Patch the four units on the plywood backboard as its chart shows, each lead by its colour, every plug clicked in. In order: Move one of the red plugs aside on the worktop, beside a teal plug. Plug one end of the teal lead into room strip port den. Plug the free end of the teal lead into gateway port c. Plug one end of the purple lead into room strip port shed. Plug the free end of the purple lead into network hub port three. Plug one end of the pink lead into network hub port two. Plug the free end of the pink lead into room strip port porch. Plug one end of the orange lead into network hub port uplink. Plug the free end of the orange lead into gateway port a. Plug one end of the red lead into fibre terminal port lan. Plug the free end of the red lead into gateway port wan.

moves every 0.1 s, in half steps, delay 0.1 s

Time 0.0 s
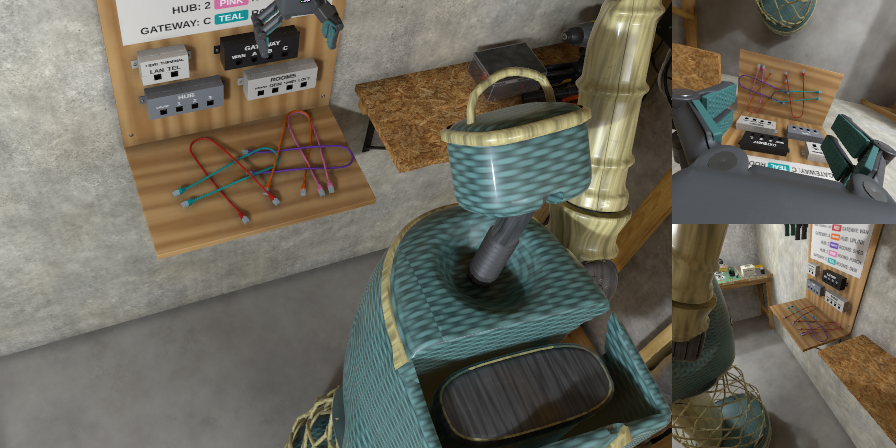C556 R511720495501600500405501470112e627643470

hold
B495500505
B482500518
B467499534
R498494486 B457498544
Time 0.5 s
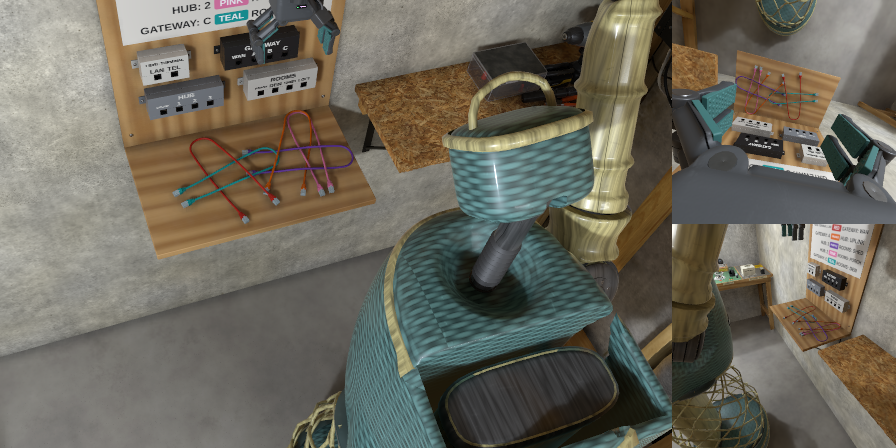C556 R508720488501600499406500467112e626643468

B454498546
B459499540
B471499527
B488500512
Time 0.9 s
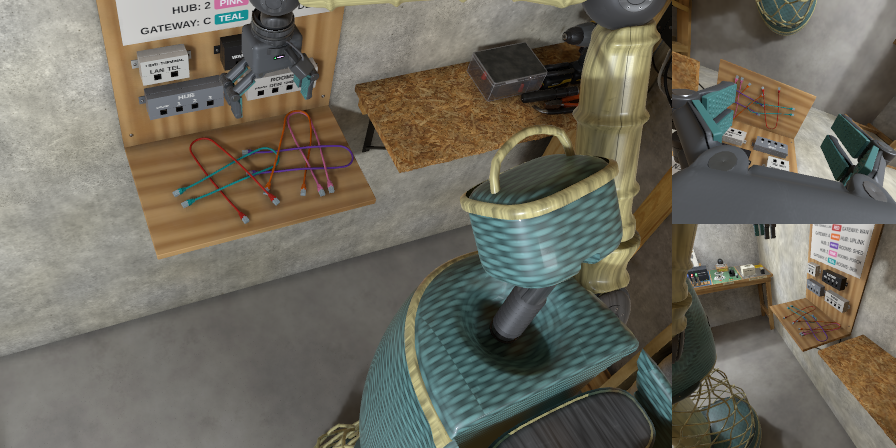C556 R500719458501600500411501455112e619643455

R500504508
hold
hold
hold
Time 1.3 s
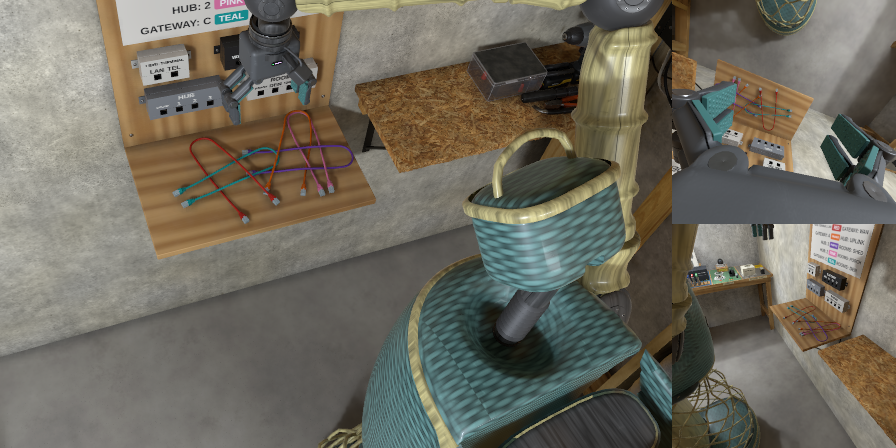C556 R500720457501600500411501454112e619643453

hold
hold
hold
hold
